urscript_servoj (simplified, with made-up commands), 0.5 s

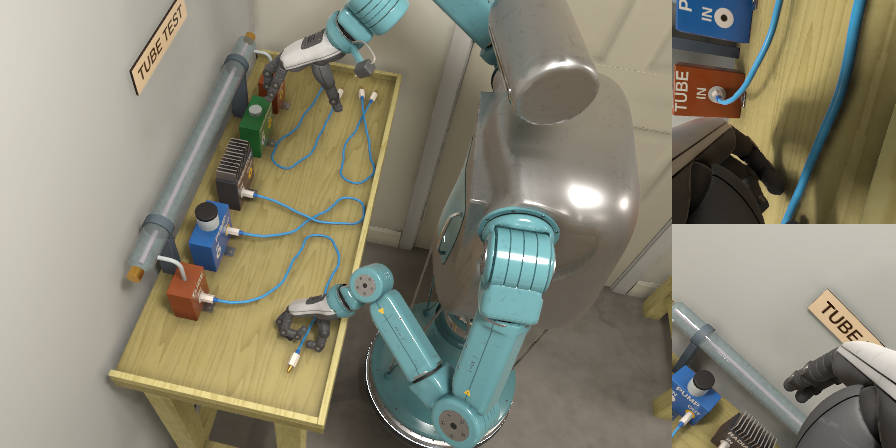R joints 132 8 -84 90 -91 96 -98, 443 32 417, 0 0 -100, 100 0 0, 96, tips 15 -12 123, 21 106 124, 4 106 125. L joints 2 33 -29 132 -19 -89 14, 388 292 0, 10 57 -81, -98 18 0, 15, tips 17 -26 106, 17 -67 107, 7 -44 74. Torso joints 328. Base. Camera 267 761 1108, 8 -57 -81, -98 -21 5
right: servoj([2.3099, 0.1342, -1.4619, 1.5642, -1.5879, 1.6776, -1.7134])
right: rq_move(0)
right: set_thumb([0.015, -0.012, 0.123])
right: set_index([0.021, 0.106, 0.124])
right: set_middle([0.004, 0.106, 0.125])
left: servoj([0.0278, 0.5680, -0.4992, 2.3013, -0.3312, -1.5495, 0.2476])
left: rq_move(216)
left: set_thumb([0.017, -0.026, 0.106])
left: set_index([0.017, -0.067, 0.107])
left: set_middle([0.007, -0.044, 0.074])
set_torso([0.328])
set_base([0.000, 0.000, 0.0000])

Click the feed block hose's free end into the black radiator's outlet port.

right: servoj([2.3094, 0.1337, -1.4621, 1.5626, -1.5882, 1.6773, -1.7145])
left: servoj([-0.0394, 0.6891, -0.4261, 2.3281, -0.2228, -1.4238, 0.2399])
left: rq_move(212)
left: set_thumb([0.017, -0.025, 0.106])
left: set_index([0.017, -0.069, 0.108])
left: set_middle([0.007, -0.044, 0.075])
